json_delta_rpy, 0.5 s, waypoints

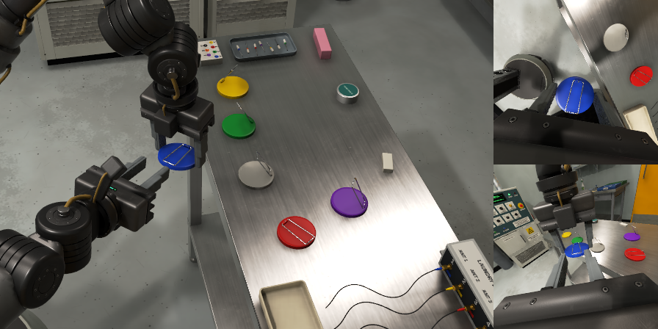R 474 269 173, -3 96 -26, 100 3 1, 33. L 469 356 138, 1 5 -100, 100 3 1, 68. Camera 922 -295 948, -31 61 -73, 87 50 5

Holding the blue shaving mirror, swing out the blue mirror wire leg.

{"right": {"position": {"x": -2.4, "y": 47.4, "z": -17.3}, "rotation": {"roll": -0.6, "pitch": 0.0, "yaw": 0.1}}, "left": {"position": {"x": -0.1, "y": 0.0, "z": 0.0}, "grip": 0.53}}
